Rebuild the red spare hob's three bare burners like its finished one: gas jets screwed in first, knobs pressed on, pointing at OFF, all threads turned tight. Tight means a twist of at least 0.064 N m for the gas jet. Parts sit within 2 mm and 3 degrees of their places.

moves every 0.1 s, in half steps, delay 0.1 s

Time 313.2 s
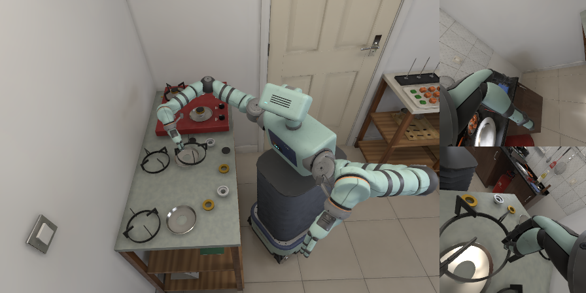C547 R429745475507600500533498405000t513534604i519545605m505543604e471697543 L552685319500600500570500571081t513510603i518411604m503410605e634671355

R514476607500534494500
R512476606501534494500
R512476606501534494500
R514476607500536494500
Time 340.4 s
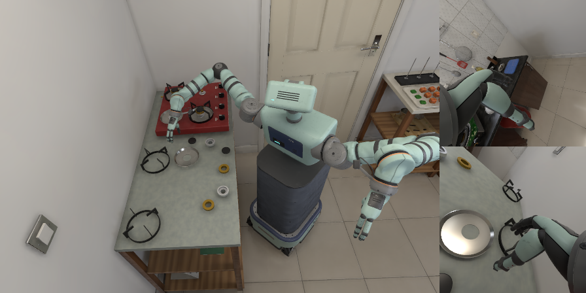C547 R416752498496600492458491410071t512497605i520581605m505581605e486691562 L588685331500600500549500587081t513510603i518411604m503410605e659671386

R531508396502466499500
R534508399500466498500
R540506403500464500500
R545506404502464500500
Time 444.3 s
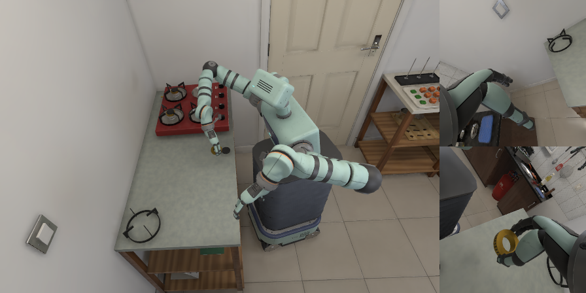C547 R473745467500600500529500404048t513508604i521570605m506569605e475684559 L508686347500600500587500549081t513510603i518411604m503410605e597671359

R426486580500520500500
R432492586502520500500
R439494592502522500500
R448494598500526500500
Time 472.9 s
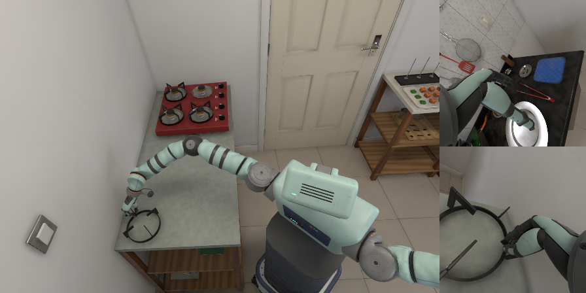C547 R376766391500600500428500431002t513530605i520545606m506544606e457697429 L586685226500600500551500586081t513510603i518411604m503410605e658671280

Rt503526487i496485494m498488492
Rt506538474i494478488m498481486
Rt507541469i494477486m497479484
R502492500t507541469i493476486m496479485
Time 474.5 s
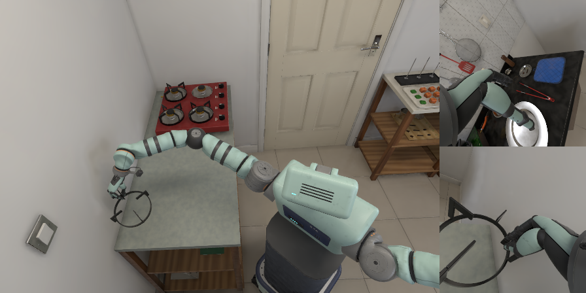C547 R376726391500600500428500431000t513533604i520543606m506543605e461689432 L586685226500600500551500586081t513510603i518411604m503410605e658671280

R502472499
R504488499
R504494501
hold
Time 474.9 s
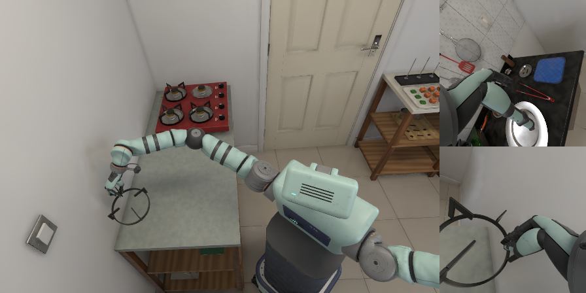C547 R376722391500600500428500431000t513533603i520543606m506543605e460688431 L586685226500600500551500586081t513510603i518411604m503410605e658671280

hold
B498497499
B494492498
B489486496
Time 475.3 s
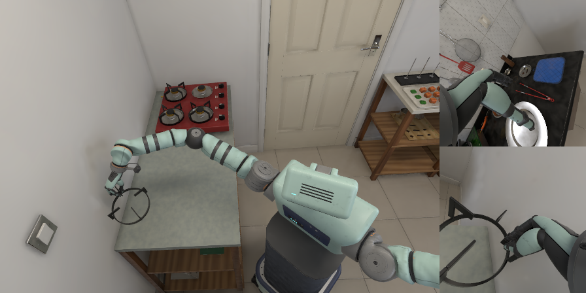C547 R376722391500600500428500431000t513533603i520543606m506543605e460688432 L586686226500600500551500586081t513510603i518411604m503410605e658671281

B484481494
B480475492
B476470490
Rt507540470i492475485m497479486 B472466489
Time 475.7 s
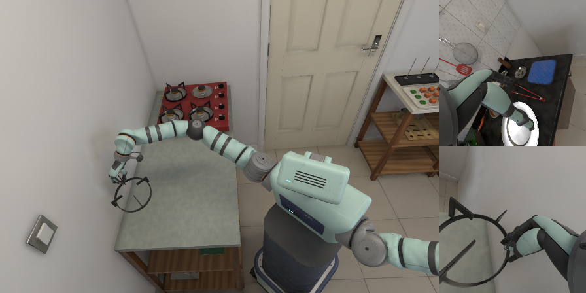C547 R375721408499600500426500433000t513533603i520543606m506543605e461688445 L582685239500600500553500585081t513510603i518411604m503410605e655671290

R501498502 B469462488
B466458487
B463455486
B461451484
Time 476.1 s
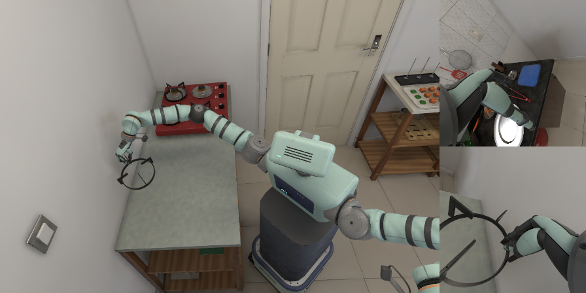C547 R375722439500600500424500436000t513533604i520543606m506543605e461688470 L575686262500600500556500583081t513510603i518411604m503410605e650671309

R503494503498500500500 B459449483
B457447483
B456446483
B456446483
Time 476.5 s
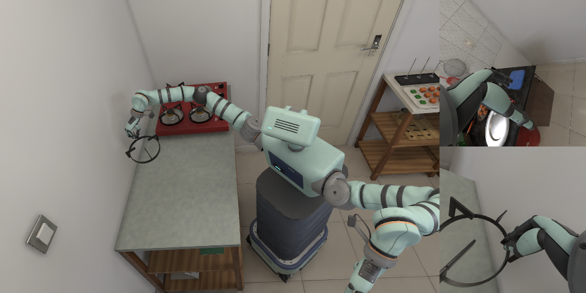C547 R376722479500600500420500440000t513533604i520543606m506543605e464688505 L566685292500600500560500580081t513510603i518411604m503410605e644671335

R504494499 B455446483
B456447483
B457448483
B459449484
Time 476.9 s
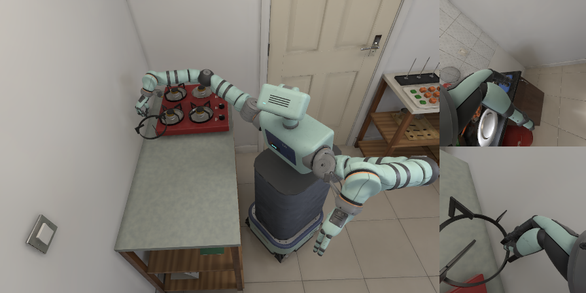C547 R379722521500600499417499444000t513533604i520543606m506543605e468688542 L559685325500600499564500577081t513510603i518411604m503410605e639671362

B460451484
B463454485
B466458487
B469462488
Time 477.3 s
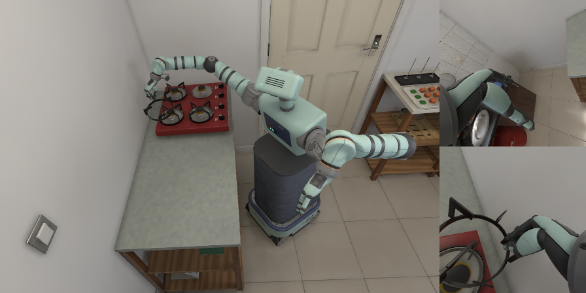C547 R384722559500600499415499448000t513533604i520543606m506543605e474688576 L554685353500600499568500573081t513510603i518411604m503410605e636671388

B472466489
B476470490
B480475492
B484480494
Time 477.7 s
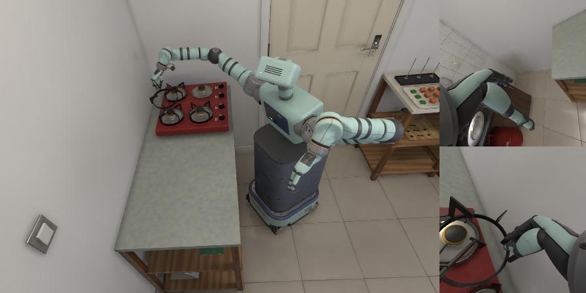C547 R388722583500600499413499451000t513533604i520543606m506543605e479688599 L552685373500600499570500571081t513510603i518411604m503410605e635671405

B489486496
B493492497
hold
hold
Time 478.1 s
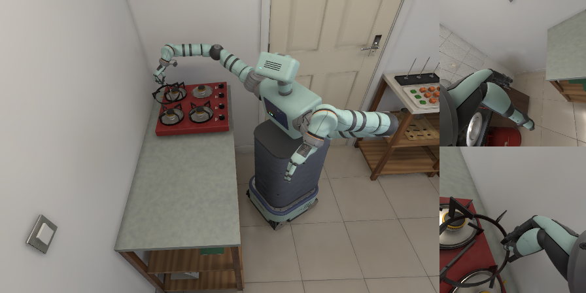C547 R390722593500600499412499452000t513533604i520543606m506543605e482688609 L551685380500600499571500570081t513510603i518411604m503410605e634671413

hold
Rt506540470i492474484m497480486
hold
hold
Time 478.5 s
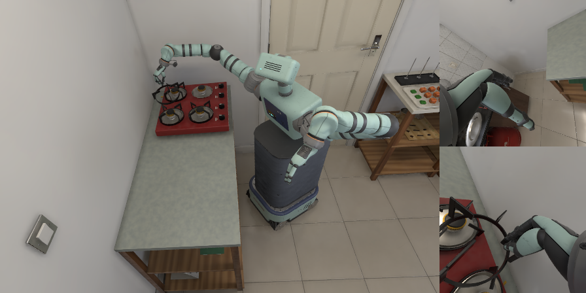C547 R390722592500600500412500452000t513533604i520543606m506543605e482688609 L551686379500600500571500570081t513510603i518411604m503410605e634671413

hold
hold
hold
R506488501498494500500
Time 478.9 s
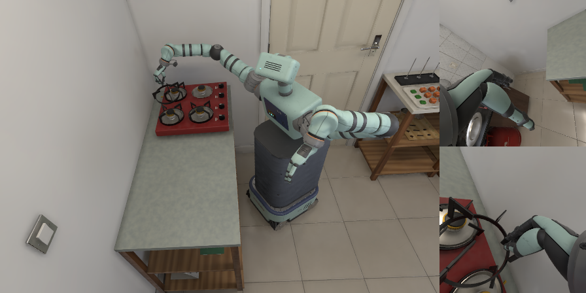C547 R390722592500600500412500452000t513533604i520543606m506543605e482688610 L551685379500600500571500570081t513510603i518411604m503410605e635671413

R512482503498486500500
R521484507498478500500
R529490509496474499500
R534496511496470499500
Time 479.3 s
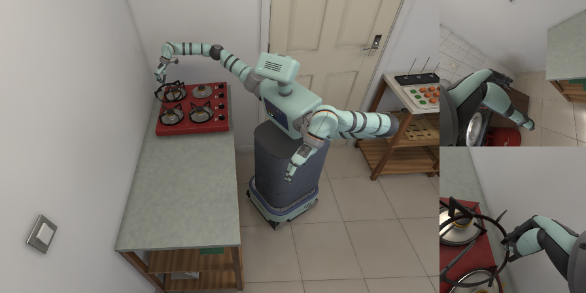C547 R393720593500600498419499441000t513533604i520543606m506543605e482688610 L551685379500600500571500570081t513510603i518411604m503410605e635671413

R538498512496466499500
R538500514495464497500
R538502514495464495500
R538504512497464497500
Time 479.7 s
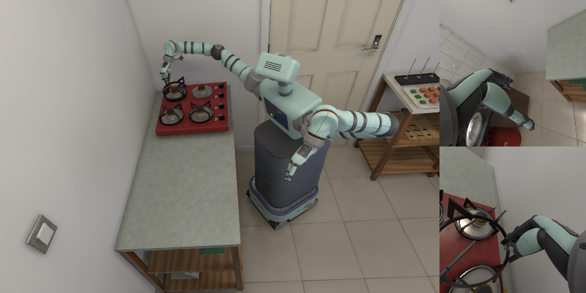C547 R400721596502600496437498422000t513533604i520543606m506543605e484689612 L551685380500600500571500570081t513510603i518411604m503410605e635671413

R538506512497464497500
R538504512497464495500
R538506512497464495500
R538506512497464495500
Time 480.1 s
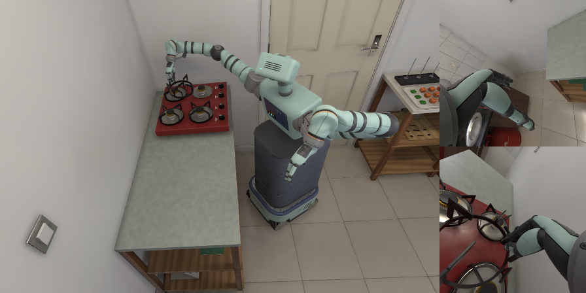C547 R408723599505600494461497408000t513533604i520543606m506543605e483690612 L551685380500600500571500570081t513510603i518411604m503410605e634671413

R538508512499464496500
R538508512500464494500
R538506512500464494500
R538506512500464494500
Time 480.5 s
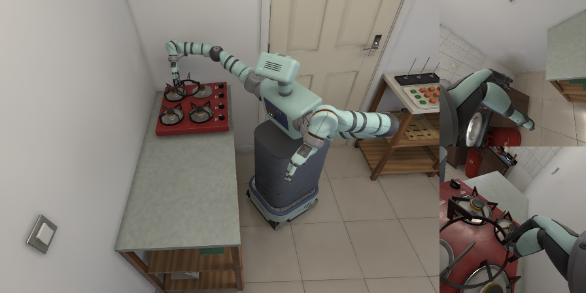C547 R416726603509599495487496401000t513533604i520543606m506543605e482691610 L551685380500600500571500570081t513510603i518411604m503410605e634671413

R538508512500464494500
R539508510500464494500
R539510510500464494500
R536510511501462494500
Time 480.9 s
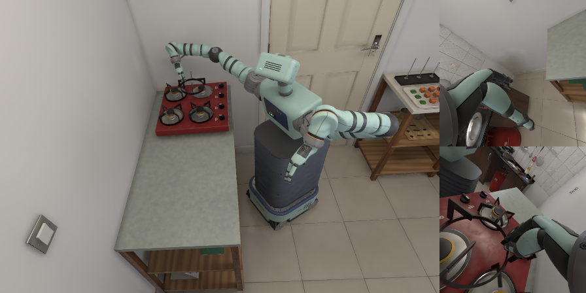C547 R423729606513599497515495401000t513533603i520543606m506543605e480692609 L551685380500600500571500570081t513510603i518411604m503410605e634671413

R537510509501462494500
R537512509501464494500
R537514509501464494500
R535516509501464494500
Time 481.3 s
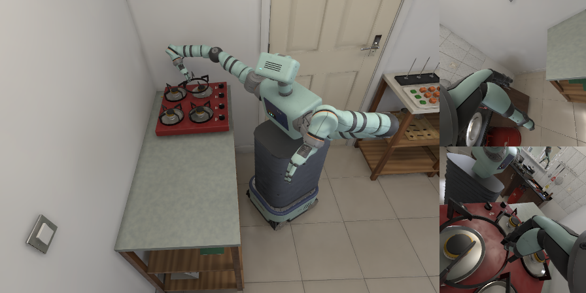C547 R431732609517599501542494409000t513533603i520543606m506543605e480692610 L551685380500600500571500570081t513510603i518411604m503410605e634671413

R533518508503464495500
R530520506503466497500
R524520504501470496500
R516518502501474496500
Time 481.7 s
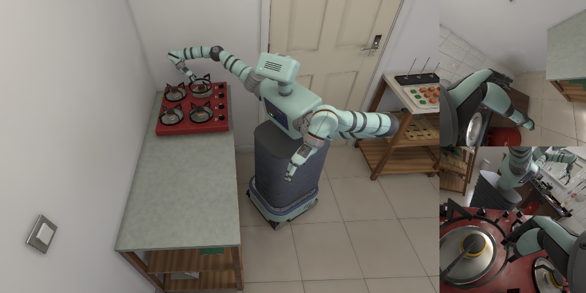C547 R437737611518598507564494423000t513533603i520543606m506543605e482690611 L551685380500600500571500570081t513510603i518411604m503410605e634671413

R510516501503480497500
R506514500502488499500
R502512499
R502506499
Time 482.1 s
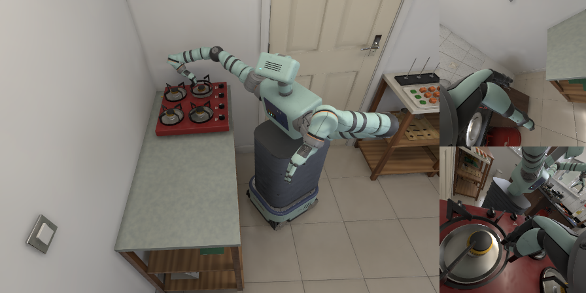C547 R438742611519598510573493432000t513533603i520543606m506543605e481691610 L551685379500600500571500570081t513510603i518411604m503410605e634671413

hold
Rt506540471i492474483m497480487
R502494499502500500500
hold
